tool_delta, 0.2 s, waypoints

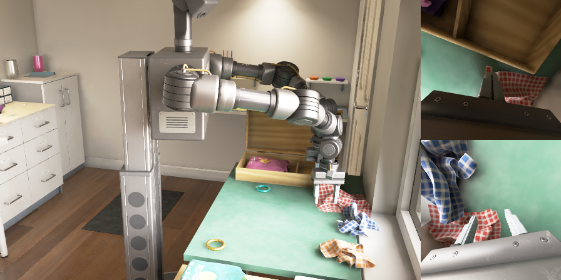R 433 690 1420, 0 100 -1, -100 0 -1, 60. L 447 670 1594, 0 100 0, 99 0 -11, 2. Base. Camera 742, 0 31 95, 100 -1 0

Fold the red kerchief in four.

R500500500500499498495 L500500500500500500502 B500500500
